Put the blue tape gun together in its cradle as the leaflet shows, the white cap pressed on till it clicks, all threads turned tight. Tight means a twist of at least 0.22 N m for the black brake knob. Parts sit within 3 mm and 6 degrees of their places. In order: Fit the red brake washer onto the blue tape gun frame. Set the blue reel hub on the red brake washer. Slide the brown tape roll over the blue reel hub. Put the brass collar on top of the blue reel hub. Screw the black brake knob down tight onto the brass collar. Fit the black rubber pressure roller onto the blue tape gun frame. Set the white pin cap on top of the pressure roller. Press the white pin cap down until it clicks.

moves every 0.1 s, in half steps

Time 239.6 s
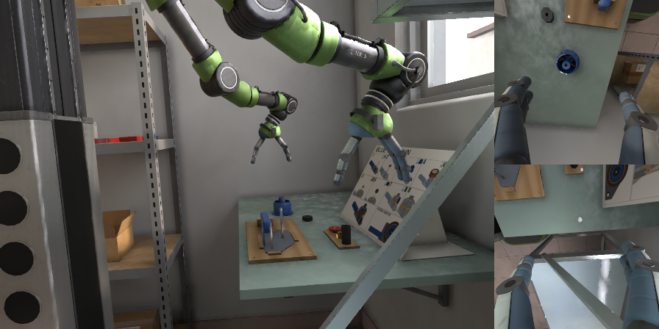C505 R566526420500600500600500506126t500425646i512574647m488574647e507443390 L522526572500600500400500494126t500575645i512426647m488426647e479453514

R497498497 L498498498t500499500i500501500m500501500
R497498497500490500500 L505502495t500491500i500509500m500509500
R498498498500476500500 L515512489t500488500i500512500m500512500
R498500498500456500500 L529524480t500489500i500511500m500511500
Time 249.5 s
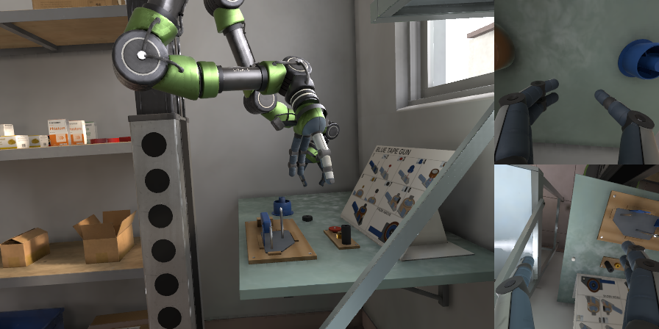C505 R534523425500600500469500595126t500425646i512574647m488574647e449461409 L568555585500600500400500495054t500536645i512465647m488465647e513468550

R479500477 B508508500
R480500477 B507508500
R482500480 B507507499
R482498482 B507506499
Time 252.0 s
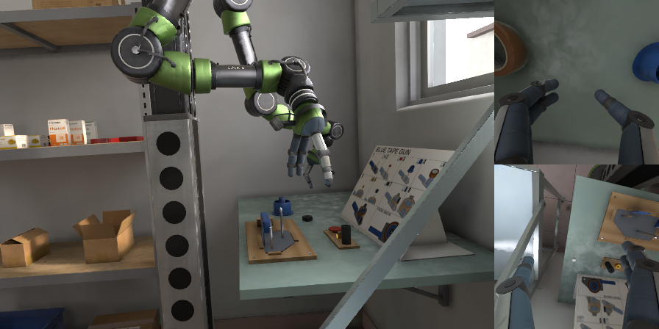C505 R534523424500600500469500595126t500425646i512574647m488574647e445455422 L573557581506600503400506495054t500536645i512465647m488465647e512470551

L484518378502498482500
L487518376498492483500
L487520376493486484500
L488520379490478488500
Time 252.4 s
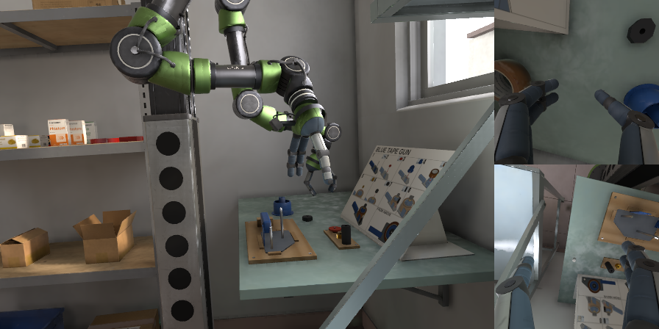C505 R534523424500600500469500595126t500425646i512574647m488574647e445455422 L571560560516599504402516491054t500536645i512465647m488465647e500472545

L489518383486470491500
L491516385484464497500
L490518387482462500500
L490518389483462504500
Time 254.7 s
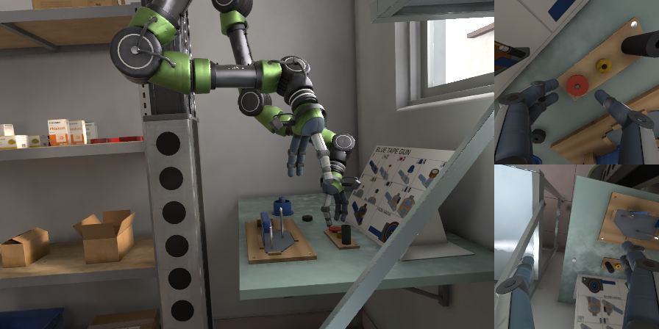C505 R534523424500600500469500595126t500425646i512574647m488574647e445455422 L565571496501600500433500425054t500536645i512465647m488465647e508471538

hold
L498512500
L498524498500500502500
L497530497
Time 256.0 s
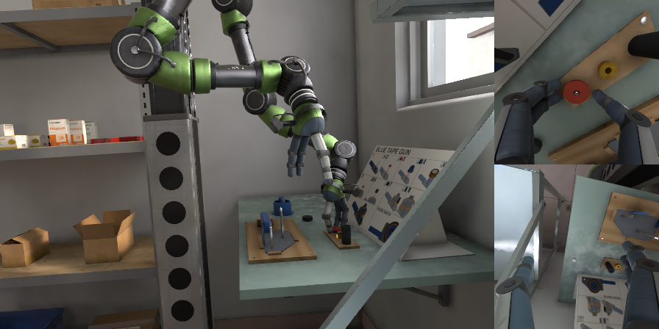C505 R534523424500600500469500595126t500425646i512574647m488574647e445455422 L565576495500600500433500425045t500532645i512470647m488470647e513470536

Lt500495500i500505500m500505500
Lt500495500i500505500m500505500
Lt500495500i500505500m500505500
Lt500495500i500505500m500505500
Lt500500499i500505500m500505500
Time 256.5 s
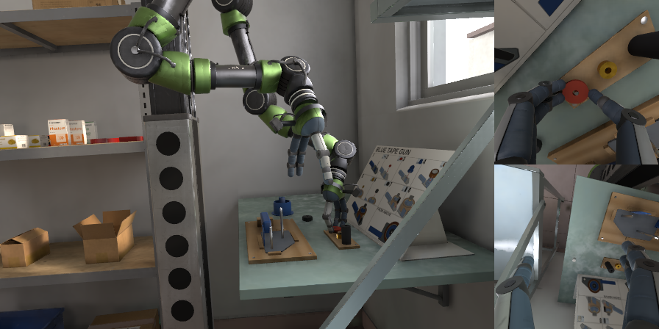C505 R534523424500600500469500595126t500425646i512574647m488574647e445455422 L565576495500600500433500425033t500526646i512476647m488476647e513470536

Lt500495499i500504499m500504499
Lt500484494i500512496m500512496
Lt500473489i500518493m500519493
L498496502t500471487i500521492m500521492
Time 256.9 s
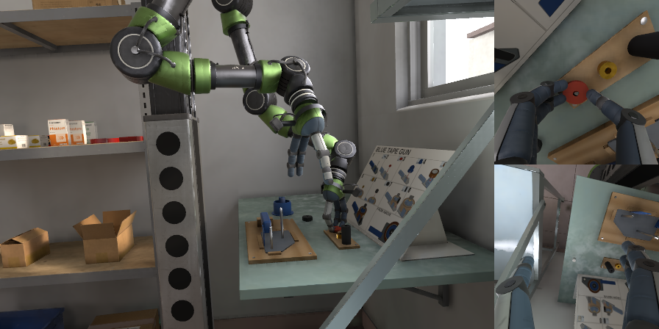C505 R534523424500600500469500595126t500425646i512574647m488574647e445455422 L565576495500600500433500425022t500519643i512481645m488479646e513470536

L498482502t500476490i500518493
L496464501m500518494
L486438497t500479491i500516494
L471422492t500477490i500516494m500519493
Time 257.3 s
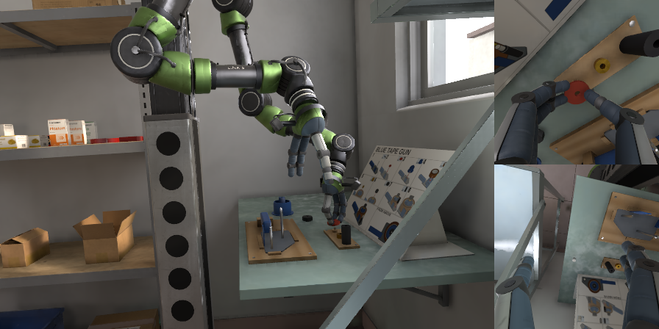C505 R534523424500600500469500595126t500425646i512574647m488574647e445455422 L564569495500600500434500425022t500520643i512482645m488480645e508471538

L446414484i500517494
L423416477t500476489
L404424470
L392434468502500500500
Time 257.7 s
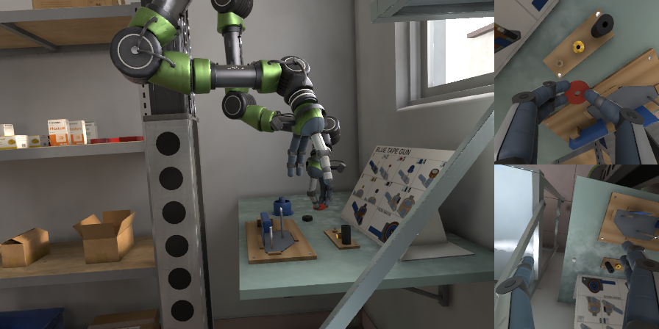C505 R534523424500600500469500595126t500425646i512574647m488574647e445455422 L551555491500600500434500425022t500520643i512482645m488480645e494473544

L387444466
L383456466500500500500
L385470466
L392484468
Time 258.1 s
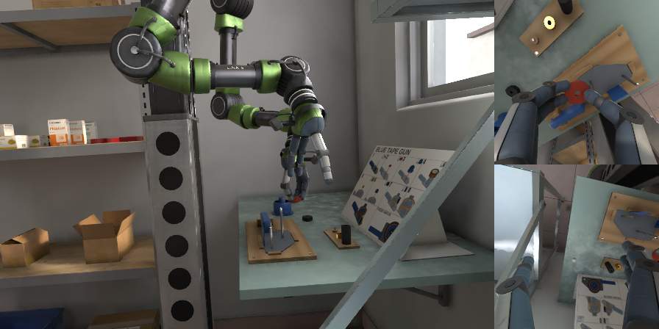C505 R533523424500600500469500595126t500425646i512574647m488574647e445455422 L531548485501600501434501425021t500520643i512482645m488480645e482471554

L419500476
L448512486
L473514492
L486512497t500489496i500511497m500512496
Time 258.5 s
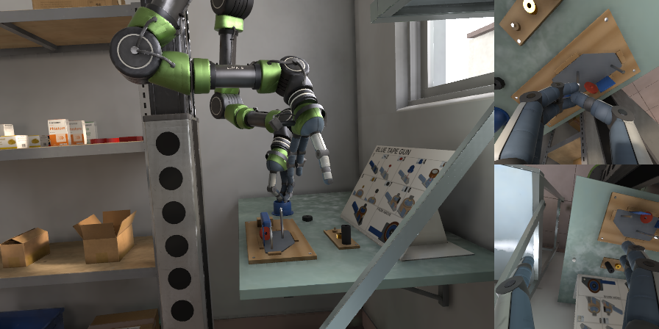C505 R533523424500600500469500595126t500425646i512574647m488574647e445455422 L522549483500600501434501425000t500501635i512495641m488495640e481471559

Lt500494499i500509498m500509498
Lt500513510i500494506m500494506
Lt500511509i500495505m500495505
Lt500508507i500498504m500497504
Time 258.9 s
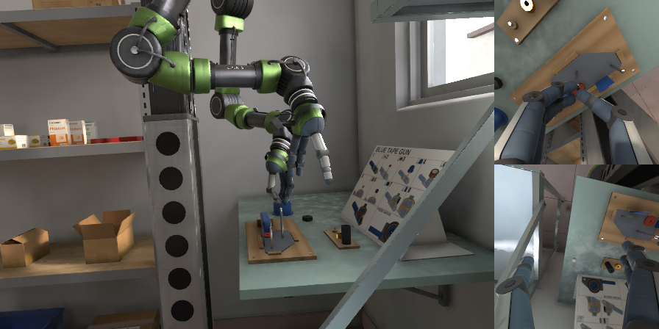C505 R534523424500600500469500595126t500425646i512574647m488574647e445455422 L522550483500600500434500425000t500508643i512492645m488492645e481470560

Lt500500502i500502501m500502501
Lt500497500i500504500
Lt500496500i500504500m500504500
Lt500499500i500501500m500501500
Lt500506502i500493502m500493502
Lt500527506i500473506m500473506
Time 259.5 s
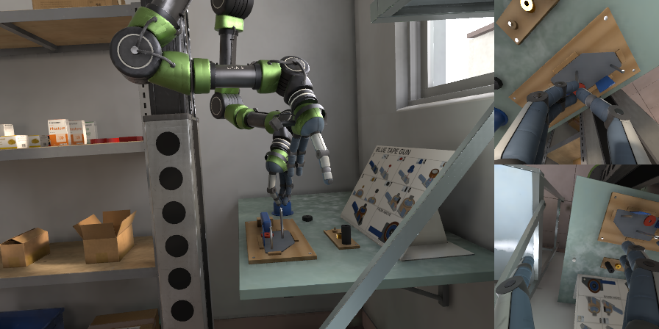C505 R534523424500600500469500595126t500425646i512574647m488574647e445455422 L522550483500600500434500425000t500508645i512495647m488494646e481470560

Lt500548506i500456505m500460506
Lt500551501i500446500m500442499
Lt500536497i500462497
Lt500525493i500474494m500471493
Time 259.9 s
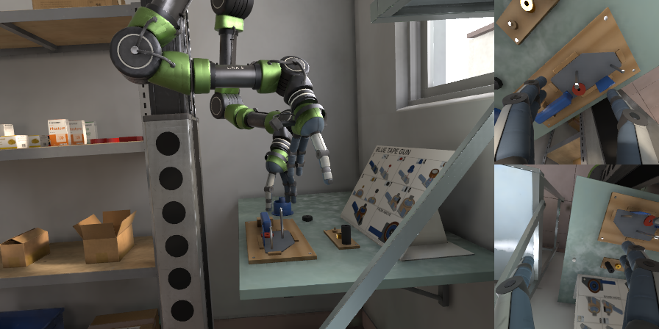C505 R534523424500600500469500595126t500425646i512574647m488574647e445455422 L522550483500600500434500425105t500561650i512441651m488437651e481470560

Li500485495
hold
Lt500500499i500499498m500501499
L496502501500502500500t500490500i500510500m500510500
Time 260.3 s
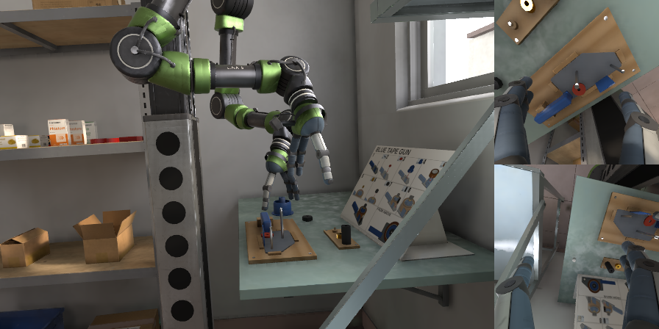C505 R534523424500600500469500595126t500425646i512574647m488574647e445455422 L522550483500600500434500425126t500574646i512427647m488426647e481470560

L491504504500506500500t500488500i500512500m500512500
L486508509500510500500t500489500i500511500m500511500
L481510510500514500500t500490500i500511500m500511500
L479514514500518500500t500489500i500511500m500511500
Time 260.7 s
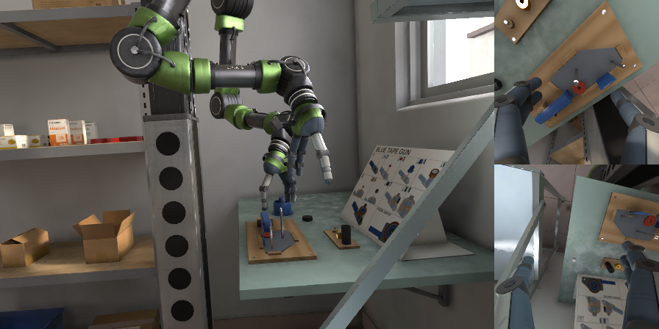C505 R534523424500600500469500595126t500425646i512574647m488574647e445455422 L520551484500600500430500429101t500560646i512442647m488441647e480470560

L477518513500522500500t500489500i500511500m500511500
L476524515500524500500t500490499i500511498m500511499
L477526513500524500500t500489496i500511494m500511495
L477530513500524500500t500489491i500512488m500512490
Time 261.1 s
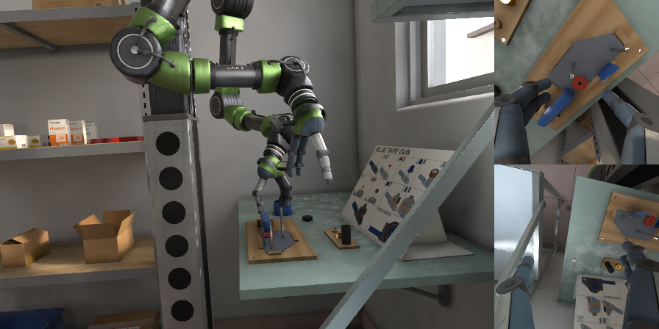C505 R533523424500600500469500595126t500425646i512574647m488574647e445455422 L516555486500600500421500439073t500546645i512457645m488456645e480470561

L479532512500524500500t500487485i500511486m500512485
L481534510500524502500t500493498i500502500m500503500
L484534509500524502500t500500498i500500498m500500498
L486536507500524500500t500498498i500501499m500501499
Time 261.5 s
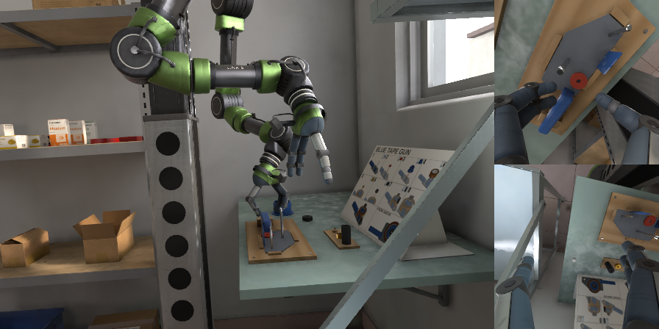C505 R533523424500600500469500595126t500425646i512574647m488574647e445455422 L512561488500600500413500451054t500536637i512465637m488464638e482470561

L488536506500524500500t500489494i500509495m500509495
L493536505500524500500t500500498i500500498m500500498
L495534503500522500500t500499499i500501499m500501499
L495530503500520500500t500494497i500505498m500505498
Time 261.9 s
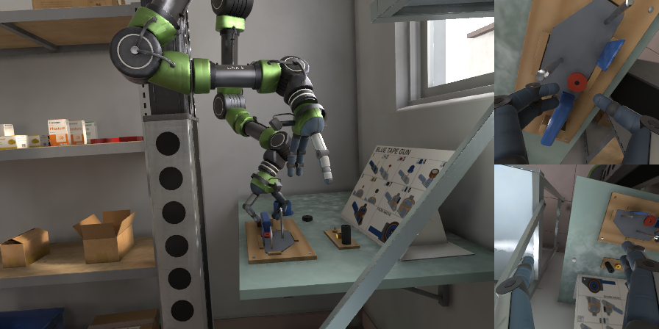C505 R533523424500600500469500595126t500425646i512574647m488574647e445455422 L511566489500600500407500463046t500532633i512469633m488469634e484471558

L497526503500518500500t500501500i500499500m500499500
L500520502500514500500t500497498i500502499m500502499
L500516500500510500500t500505498i500497498m500497497
Li500498498m500498497
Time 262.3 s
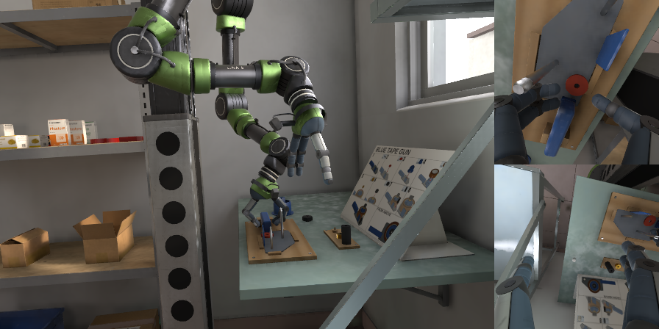C505 R534523424500600500469500595126t500425646i512574647m488574647e445455422 L510571489500600500404500473042t500530631i512470632m488470632e486472555

hold
hold
hold
L500514500
L500528500
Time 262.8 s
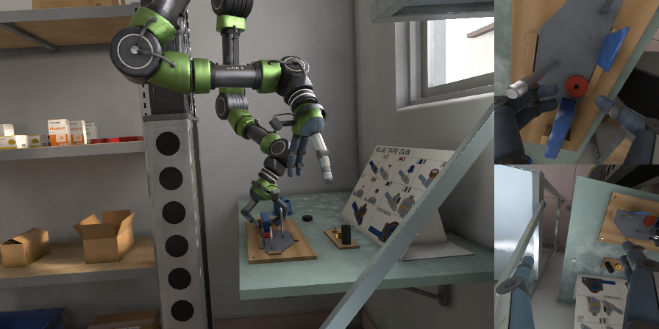C505 R534523424500600500469500595126t500425646i512574647m488574647e445455422 L510572489500600500404500474048t500533629i512468631m488468630e486472555

L500536500498500502500
L500532500
L500526500
L500520500
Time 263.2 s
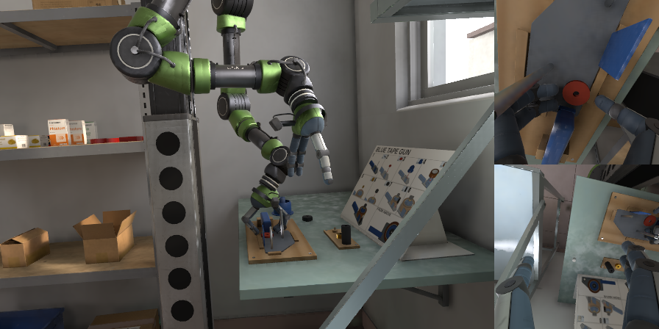C505 R534523424500600500469500595126t500425646i512574647m488574647e445455422 L510578489499600499404499474048t500533629i512468631m488468630e488472552

L500514500
hold
hold
hold
Lt500497501i500503500m500503500
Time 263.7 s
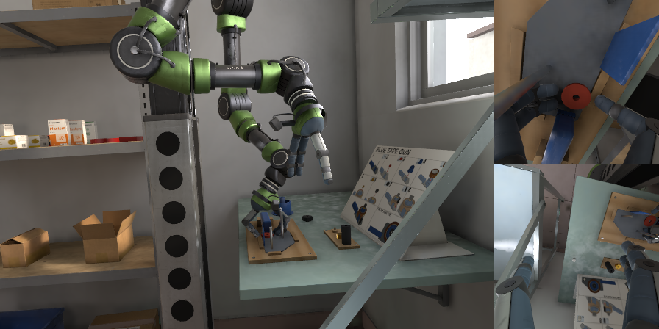C505 R533523424500600500469500595126t500425646i512574647m488574647e445455422 L510579489499600499404499474048t500533629i512468630m488468630e489472551

Lt500495500i500505500m500505500
Lt500500501
Li500505500m500505500
Lt500501500i500505500m500505500
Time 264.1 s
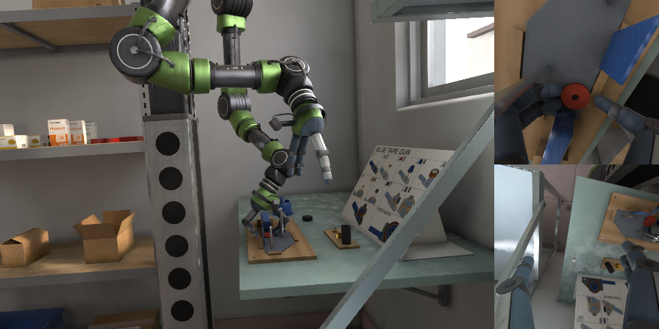C505 R533523424500600500469500595126t500425646i512574647m488574647e445455422 L510579489499600499404499474041t500532629i512474630m488474630e489472551

Li500505500m500505500
Li500505500m500505500
Li500505500m500505500
Li500505500m500505500
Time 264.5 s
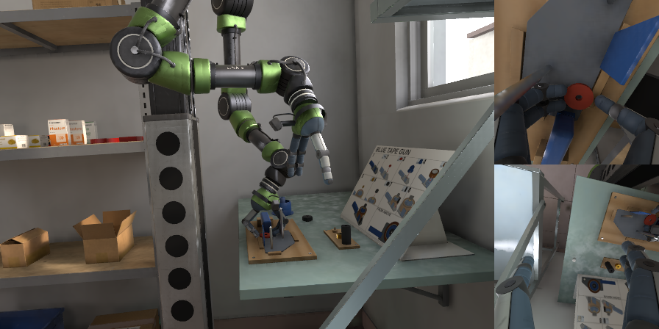C505 R534523424500600500469500595126t500425646i512574647m488574647e445455422 L510579489499600499404499474036t500533629i512480630m488479630e489472551

Li500505500m500505500
Li500505500m500505500
Li500505500m500505500
Li500499500m500505500
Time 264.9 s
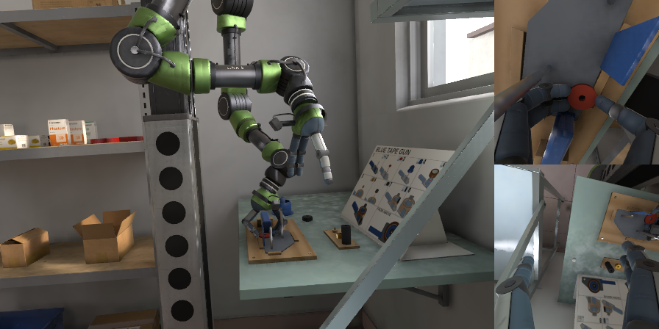C505 R534523424500600500469500595126t500425646i512574647m488574647e445455422 L510579489499600499404499474032t500533629i512484631m488484631e489472551

Lt500498500i500501500m500500499
Lt500495499i500502499m500500499
L500498500
L500494500m500502499
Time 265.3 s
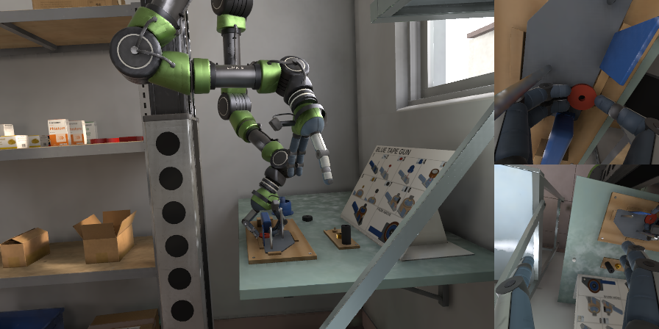C505 R533523424500600500469500595126t500425646i512574647m488574647e445455422 L510579489499600499404499474031t500533629i512484631m488484630e489472551

L502486500
L502480502
L502478502i500502499
L500478502m500503499
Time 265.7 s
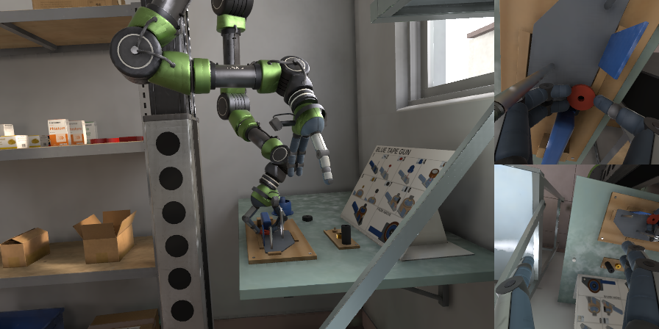C505 R534523424500600500469500595126t500425646i512574647m488574647e445455422 L511576489500600499404499474030t500531629i512485631m488484630e488472553

L500484500
Lt500498500
hold
hold
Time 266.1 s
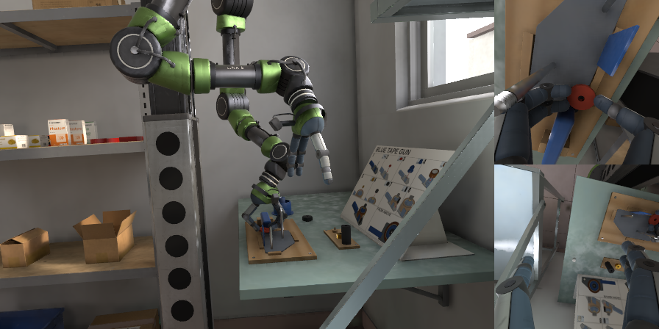C505 R533523424500600500469500595126t500425646i512574647m488574647e445455422 L511575489500600499404499474030t500532629i512485631m488484631e487472553

L500476500
L500452500
L502424500500496498500
L504410499500490498500
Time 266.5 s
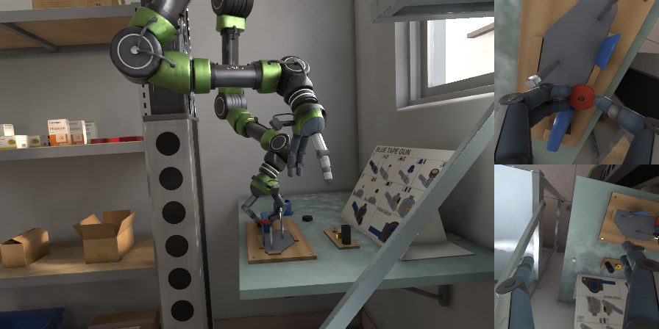C505 R534523424500600500469500595126t500425646i512574647m488574647e445455422 L511566489500600499404500472030t500532629i512485630m488484631e485471557

L505410497500478498500
L509420496501468496500t500497499
L514430493503462497500t500496499
L520440492503460495500
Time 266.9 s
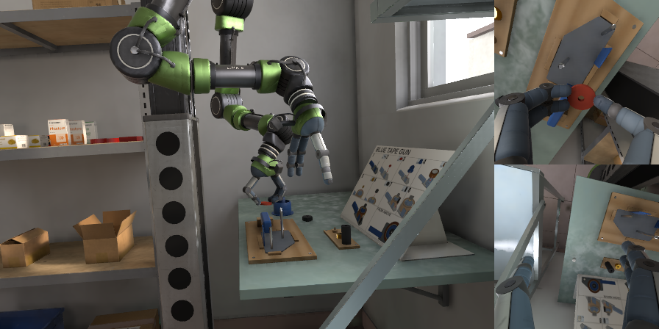C505 R533523424500600500469500595126t500425646i512574647m488574647e445455422 L513552488502600500411502455030t500531629i512485631m488484631e481470563

L532456487503458495500t500497499
L543476483501458494500
L546502479501460496500
L543520483501464496500
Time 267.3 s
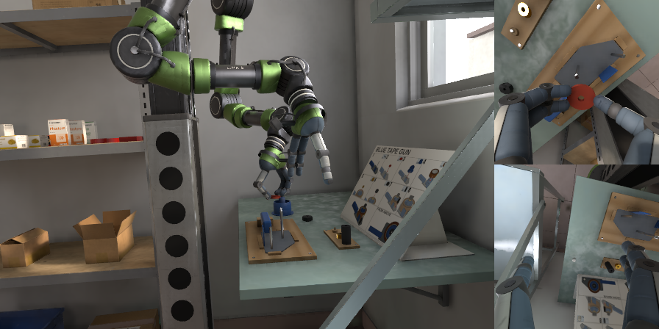C505 R533523424500600500469500595126t500425646i512574647m488574647e445455422 L520549485504600502424505435030t500531629i512485631m488484631e480470562

L531526489503472497500
L520522492503480497500
L509514496500488498500
L504510499500492498500
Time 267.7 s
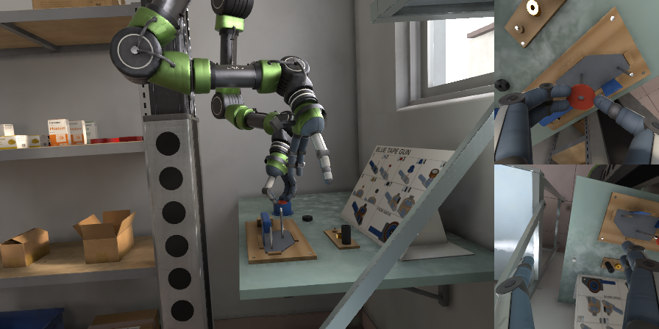C505 R534523424500600500469500595126t500425646i512574647m488574647e445455422 L523552483506600504433507426030t500531629i512485631m488484631e482471560

hold
hold
hold
L500502500502500498500
L500504500505500497500
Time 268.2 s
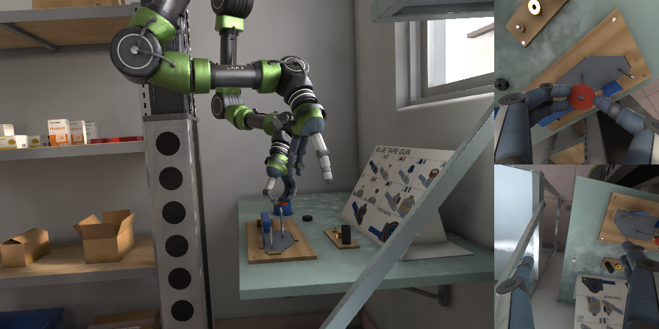C505 R534523424500600500469500595126t500425646i512574647m488574647e445455422 L523553483506600505434508425030t500531629i512485631m488484631e482471560

L500510500
L500514502
L500520502
L500520500
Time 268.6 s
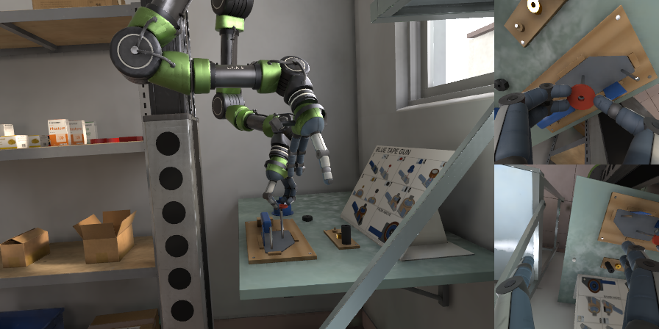C505 R534523424500600500469500595126t500425646i512574647m488574647e445455422 L523555483507600507434510425030t500531629i512485631m488484631e483471559

L500516500
hold
hold
hold
L500518502
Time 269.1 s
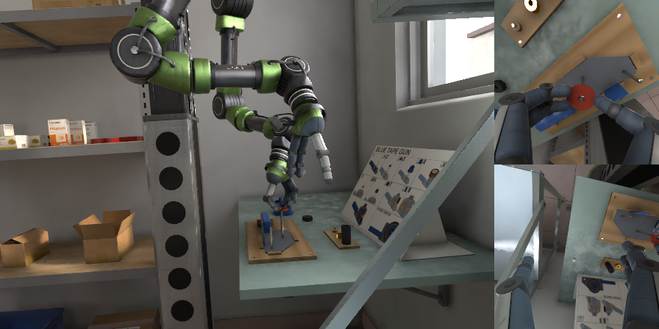C505 R534523424500600500469500595126t500425646i512574647m488574647e445455422 L523557483507600507434510425030t500531629i512485631m488484631e483471558

L500540502
L500560500
L500570500
L498572500
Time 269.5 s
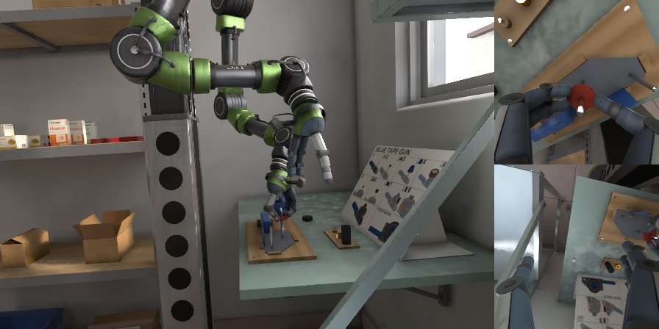C505 R533523424500600500469500595126t500425646i512574647m488574647e445455422 L524566483507600507434510425030t500531629i512485631m488484631e485472556

L498568500i500501500
L500554500t500497499m500504498
L500538500i500502499
L500520502t500496499i500502499
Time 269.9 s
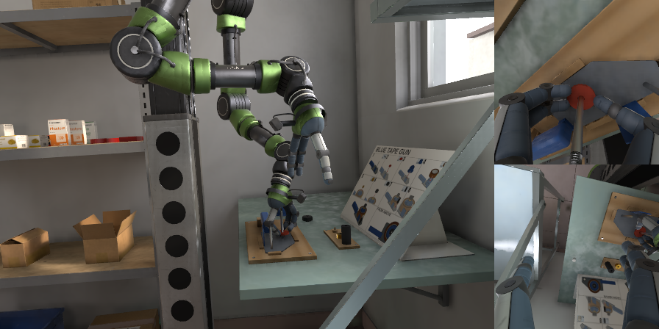C505 R534523424500600500469500595126t500425646i512574647m488574647e445455422 L523576483507600507434510426030t500531629i512485631m488484631e488472551

hold
Lt500497499
Lt500498499m500503498
hold
